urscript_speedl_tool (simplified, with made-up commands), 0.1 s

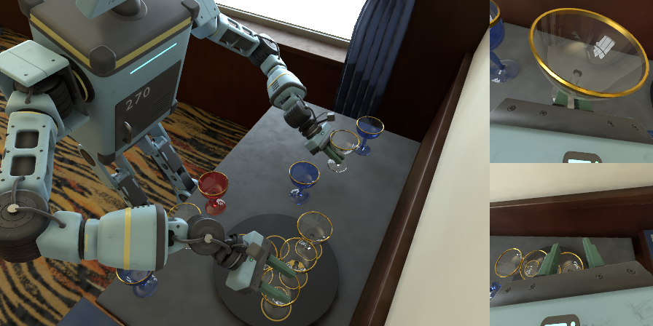R 86 694 292, 79 56 -24, -29 0 -96, 44. L 323 854 798, 70 54 -47, -55 -1 -84, 12. Base. Camera 920, 0 74 67, 100 0 0

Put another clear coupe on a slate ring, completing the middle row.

right: speedl(in_tool([0.000, 0.000, 0.000, 0.00, 0.00, 0.00]), a=5)
right: rq_move(154)
left: speedl(in_tool([0.156, 0.098, -0.130, -0.15, -0.03, 0.11]), a=5)
left: rq_move(237)
set_base([0.000, 0.000, 0.00])
